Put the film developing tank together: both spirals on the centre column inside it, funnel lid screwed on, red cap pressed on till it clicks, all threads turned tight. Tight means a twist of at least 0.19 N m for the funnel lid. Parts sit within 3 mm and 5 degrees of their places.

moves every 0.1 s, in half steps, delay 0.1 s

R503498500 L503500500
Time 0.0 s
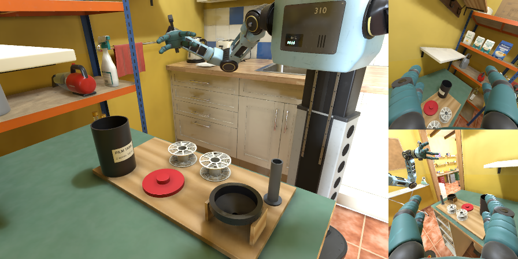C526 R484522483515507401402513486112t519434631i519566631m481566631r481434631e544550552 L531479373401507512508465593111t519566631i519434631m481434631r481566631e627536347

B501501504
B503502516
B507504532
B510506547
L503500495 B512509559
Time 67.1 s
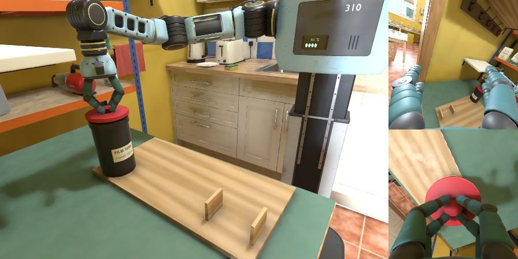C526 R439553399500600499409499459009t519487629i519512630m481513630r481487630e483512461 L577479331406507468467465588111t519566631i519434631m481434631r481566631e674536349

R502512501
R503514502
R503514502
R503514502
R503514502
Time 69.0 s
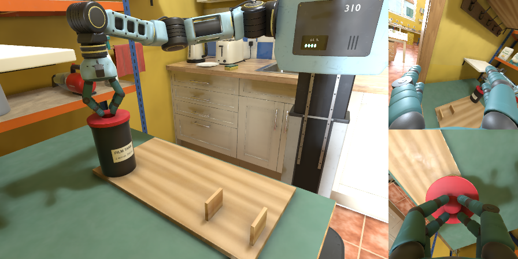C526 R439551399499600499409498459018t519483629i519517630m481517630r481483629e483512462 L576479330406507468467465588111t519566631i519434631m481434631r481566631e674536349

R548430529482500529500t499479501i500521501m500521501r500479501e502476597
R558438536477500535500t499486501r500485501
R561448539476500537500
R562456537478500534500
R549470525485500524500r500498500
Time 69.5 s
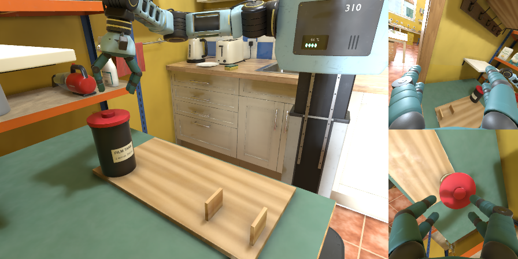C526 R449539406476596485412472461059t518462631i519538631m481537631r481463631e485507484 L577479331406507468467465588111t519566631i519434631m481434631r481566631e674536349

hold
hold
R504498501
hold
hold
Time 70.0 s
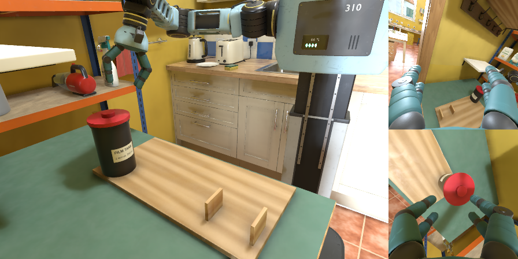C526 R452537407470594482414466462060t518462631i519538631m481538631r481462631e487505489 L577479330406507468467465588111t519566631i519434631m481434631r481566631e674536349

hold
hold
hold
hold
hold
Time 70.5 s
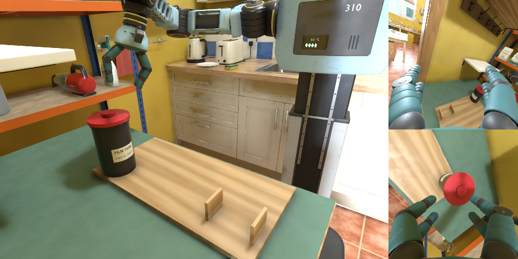C526 R452537407471594482414466462060t518462631i519538631m481538631r481462631e487505489 L577479331406507468467465588111t519566631i519434631m481434631r481566631e674536349

hold
hold
hold
hold
hold
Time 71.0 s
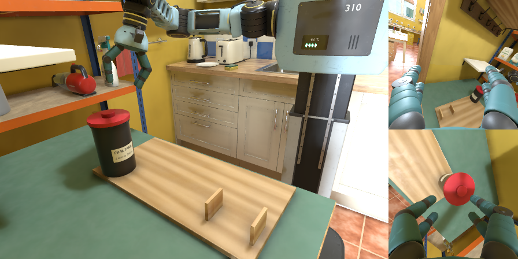C526 R452537407471594482414466462060t518462631i519538631m481538631r481462631e487505489 L577479331406507468467465588111t519566631i519434631m481434631r481566631e674536349

done
